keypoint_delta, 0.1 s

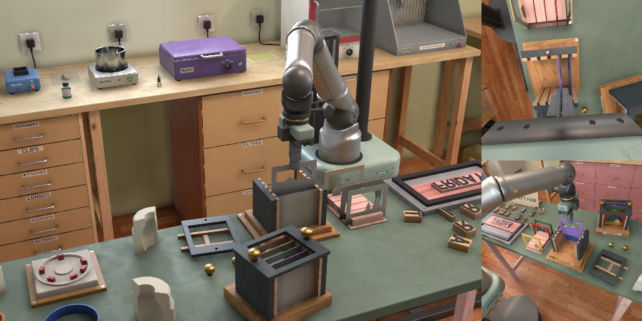R 132 724 1464, -1 100 1, 37 1 -93, 2. Base. Camera 934, 0 44 90, 100 1 0

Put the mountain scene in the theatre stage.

R498545501500500502504500494
